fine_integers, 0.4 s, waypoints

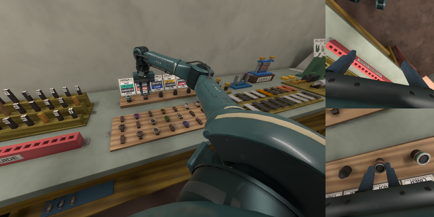R 554 -421 40, 1 0 -100, 51 86 0, 28. L 427 196 207, 0 0 -100, 0 100 0, 110. Base. Head -48 35. Camera 89 -65 333, 55 -60 -57, -74 -67 0
55439,-42150,4042,8269,30256,51,2753,42722,19585,20712,-26,31409,-2,11000,0,0,0,-8300,6114

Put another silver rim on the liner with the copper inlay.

55429,-42128,4208,8259,30265,49,3828,42725,19600,20707,-31,31407,-2,11000,-18,-13,-1,-8290,6113
